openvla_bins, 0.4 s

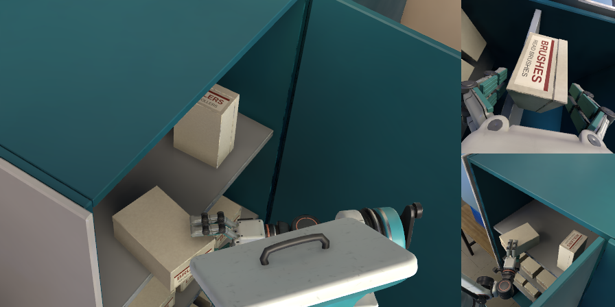R -86 197 1676, -100 6 -7, 2 -64 -77, 120. Camera 1453, 7 -64 -76

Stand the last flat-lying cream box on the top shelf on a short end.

127 132 125 127 123 134 254
